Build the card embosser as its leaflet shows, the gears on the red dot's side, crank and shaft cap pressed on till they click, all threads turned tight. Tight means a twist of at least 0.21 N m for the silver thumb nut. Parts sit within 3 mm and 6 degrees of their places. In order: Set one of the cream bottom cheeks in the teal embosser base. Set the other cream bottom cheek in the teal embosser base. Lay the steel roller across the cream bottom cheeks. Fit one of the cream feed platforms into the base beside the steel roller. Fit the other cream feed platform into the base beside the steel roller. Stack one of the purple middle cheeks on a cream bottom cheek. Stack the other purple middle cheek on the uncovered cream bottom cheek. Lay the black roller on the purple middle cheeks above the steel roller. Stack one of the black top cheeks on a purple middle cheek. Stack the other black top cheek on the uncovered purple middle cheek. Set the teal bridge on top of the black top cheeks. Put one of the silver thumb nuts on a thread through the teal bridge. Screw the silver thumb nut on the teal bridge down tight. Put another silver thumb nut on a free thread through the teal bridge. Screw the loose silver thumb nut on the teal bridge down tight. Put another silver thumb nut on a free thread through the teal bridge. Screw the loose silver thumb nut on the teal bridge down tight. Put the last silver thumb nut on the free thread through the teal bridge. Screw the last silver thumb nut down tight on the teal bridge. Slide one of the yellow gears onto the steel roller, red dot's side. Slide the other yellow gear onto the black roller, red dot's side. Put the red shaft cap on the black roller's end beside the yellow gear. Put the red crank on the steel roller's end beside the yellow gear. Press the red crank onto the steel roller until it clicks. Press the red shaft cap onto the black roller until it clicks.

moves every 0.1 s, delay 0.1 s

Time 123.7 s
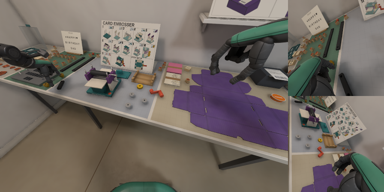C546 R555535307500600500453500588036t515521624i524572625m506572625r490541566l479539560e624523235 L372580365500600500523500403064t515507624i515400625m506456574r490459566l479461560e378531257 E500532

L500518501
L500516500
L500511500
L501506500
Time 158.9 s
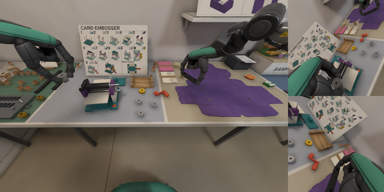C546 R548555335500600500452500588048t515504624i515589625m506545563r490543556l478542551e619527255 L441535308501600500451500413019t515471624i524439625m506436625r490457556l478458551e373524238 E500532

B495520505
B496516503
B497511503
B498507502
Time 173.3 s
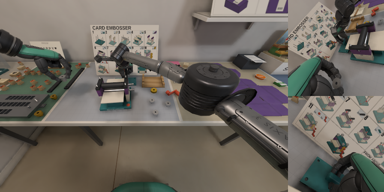C546 R470586375501600500495500600018t516530624i524564626m506562626r490540566l479539560e532533290 L413555336500600500439500421019t515471624i524439625m506437625r490457556l478458551e371529241 E500532

Rt500505500i500494500m500499500
Rt500499500i500494500m500500499
Rt500506499i499497499m500495498
R500500499t501517495i498492497m499489496r500500498l500500498
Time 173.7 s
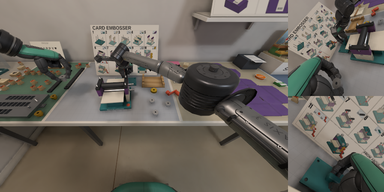C546 R470586375501600500495500600014t515530625i524559626m506560626r490540566l479539560e532533290 L413555336500600500439500421019t515471624i524439625m506437625r490457556l478458551e371529241 E500532

Rt503528489i498488495m499486494r500500497
Rt503530487i498486494m499485493l501500497
Rt503530487i498486494r500500497
Rm499485492r500500497l501501498
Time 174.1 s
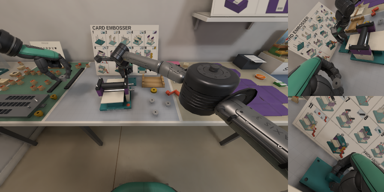C546 R470586375501600500495500600010t515533624i524558626m506558626r490540563l479539557e532533290 L413555336500600500439500421019t515471624i524439625m506437625r490457556l478458551e371529241 E500532

Rl500500498
Rr500500497l500500498
R500497500
R500487500r500501497l500501498
R500473500
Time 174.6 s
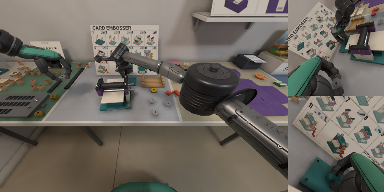C546 R470586375501600500495500600010t515533624i525558625m506558626r490540559l479540554e532533290 L413555336500600500439500421019t515471624i524439625m506437625r490457556l478458551e371529241 E500532

R501459500501500501500
R502452499502500501500r499501498l500501498
R501449493
R498451485501500500500
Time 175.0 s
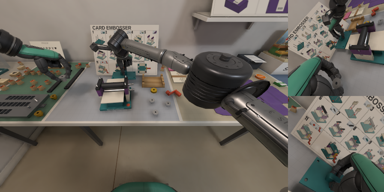C546 R470572375500600501495499600010t515533624i525558625m506558626r490541557l479541552e534527291 L413555336500600500439500421019t515471624i524439625m506437625r490457556l478458551e371529241 E500532

R494457474e514482501
R493463465500499500500e517481501
R492472458499499500500e516478500
R491480453498499499500
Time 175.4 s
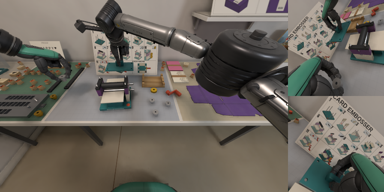C546 R468554366499600503495497600010t515533624i525558625m506558626r490542556l478541551e540518291 L413555336500600500439500421019t515471624i524439625m506437625r490457556l478458551e371529241 E500532

R491491451
R492499453
R495506461498500500500
R497508471
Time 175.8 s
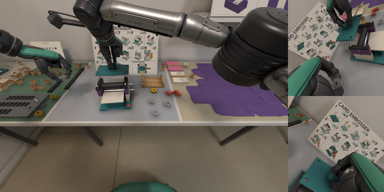C546 R464549347500600502494498600010t515533624i525558625m506558626r490542556l478541551e546512291 L413556336500600500439500421019t515471624i524439625m506437625r490457556l478458551e371529242 E500532

R498506484
R499502494
hold
hold
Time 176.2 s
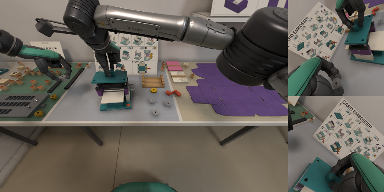C546 R463551339500600500494500600010t515533624i525558625m506558626r490542556l478541551e547512291 L413555336500600500439500421019t515471624i524439625m506437625r490457556l478458551e371529241 E500532

hold
R500502500500499499500 Lt499483495i499505499m500510496
R500504500
R501505500501500499500
R501504500
